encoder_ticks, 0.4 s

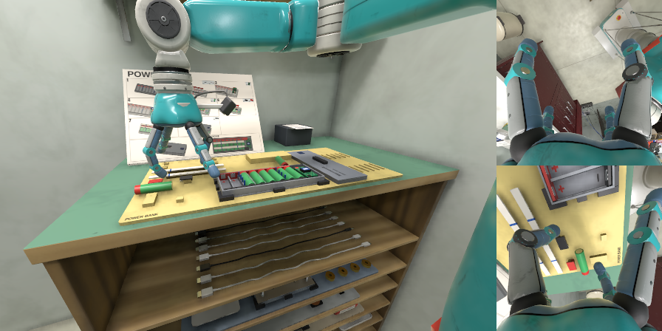R joints 88 53 -78 104 93 -84 -29, 461 -174 59, 0 0 -100, -13 99 0, 71, tips 0 -42 123, 93 0 112, 0 42 123, -96 0 109. L joints 141 72 -94 84 -49 115 -45, 387 290 431, 0 0 -100, 0 -100 0, 126, tips 0 73 123, 73 0 123, 0 -73 123, -73 0 123. Torso joints 345. Base. Head -41 21. Camera 148 -61 174, 70 -62 -35, -66 -75 0
3046,2651,1165,3228,3110,1096,1720,71,0,-42,123,93,0,112,0,42,123,-96,0,109,3652,2870,980,3001,1495,3358,1542,126,0,73,123,73,0,123,0,-73,123,-73,0,123,345,0,0,2048,1578,2282

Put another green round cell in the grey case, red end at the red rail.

3072,2537,1157,3094,3111,1091,2025,71,0,-42,123,96,0,108,0,42,123,-96,0,109,3653,2869,980,2999,1495,3360,1541,126,0,73,123,73,0,123,0,-73,123,-73,0,123,344,0,0,2048,1577,2283
